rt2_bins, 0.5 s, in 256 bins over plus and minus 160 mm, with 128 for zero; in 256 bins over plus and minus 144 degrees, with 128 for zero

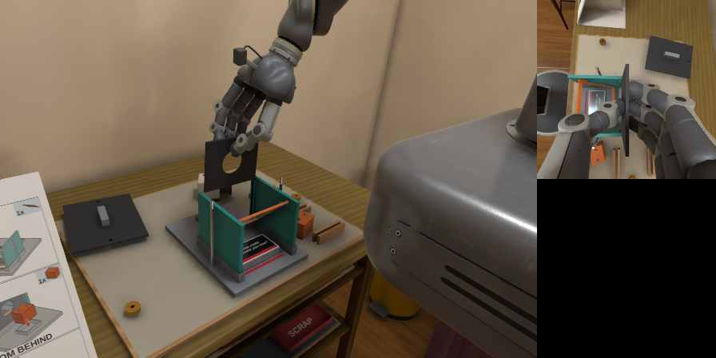R 579 -9 237, 7 51 -86, 100 1 8, 0, tips 0 -13 175, 30 9 178, 0 9 177, -30 9 178. Base. Camera 19 363 504, 69 -57 -45, -61 -79 7

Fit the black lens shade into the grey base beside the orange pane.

0 128 131 122 126 128 128 255 128 128 128 128 128 128 128 128 128 128 128 128 128 128 128
